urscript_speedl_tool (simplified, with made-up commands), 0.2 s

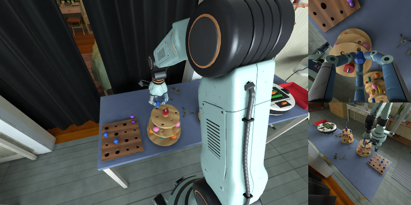R 19 516 469, 0 100 0, 70 0 71, 21, tips 0 -18 146, 17 10 146, -16 10 146. Base. Camera 745, 0 74 67, 100 0 0

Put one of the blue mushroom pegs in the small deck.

speedl(in_tool([0.000, -0.012, 0.055, -0.12, 0.06, 0.00]), a=5)
rq_move(243)
set_thumb([0.000, 0.000, 0.000])
set_index([0.000, 0.000, 0.000])
set_middle([0.000, 0.000, 0.000])
set_base([0.000, 0.000, 0.00])
